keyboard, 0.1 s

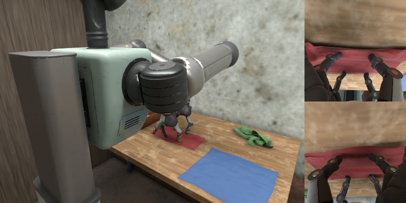R 92 498 885, 16 98 14, -75 3 66, 59, tips 0 -40 145, 23 103 129, 0 37 147, -23 103 129. L 149 495 963, -13 97 -18, 76 -2 -65, 60, tips 0 40 145, 23 -103 129, 0 -38 146, -23 -103 129. Base. Camera 520, -1 32 95, 100 2 0

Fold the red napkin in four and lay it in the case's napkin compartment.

R> a1 f2 L> f2 s1
